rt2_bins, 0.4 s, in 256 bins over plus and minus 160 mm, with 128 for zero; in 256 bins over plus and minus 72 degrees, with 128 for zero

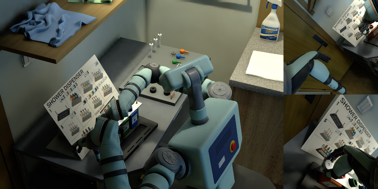R 473 102 123, 0 0 -100, 98 -19 0, 28, tips 12 19 104, 19 59 105, 6 60 105. L 301 384 315, 0 0 -100, -100 0 0, 81, tips 13 10 103, 18 -89 104, 3 -90 105. Base. Camera -395 1083 1329, 44 -65 -61, -84 -55 -2

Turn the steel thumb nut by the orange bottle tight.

0 128 128 128 128 129 205 164 128 128 128 128 129 128 128 128 128 128 128 128 128 128 128 0 128 128 128 128 128 128 128 128 128 128 128 128
